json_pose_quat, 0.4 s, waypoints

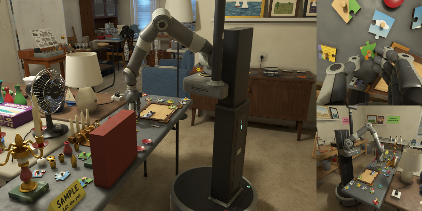R 451 291 57, 0 -1 -100, 59 -81 0, 24, tips 0 -25 176, 30 22 178, 0 22 178, -30 22 178. Base. Camera -743 1473 722, 60 -72 -34, -77 -63 -2
{"arm": {"position": [0.451, 0.291, 0.057], "rotation": [0.004, 0.951, 0.309, -0.003], "gripper": 0.024, "thumb": [0.000, -0.025, 0.176], "index": [0.030, 0.022, 0.178], "middle": [0.000, 0.022, 0.178], "ring": [-0.030, 0.022, 0.178]}, "base": [0.000, 0.000, 0.000]}

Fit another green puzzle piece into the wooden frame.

{"arm": {"position": [0.451, 0.291, 0.053], "rotation": [0.002, 0.950, 0.311, -0.002], "thumb": [0.000, -0.024, 0.176], "ring": [-0.030, 0.023, 0.178]}}
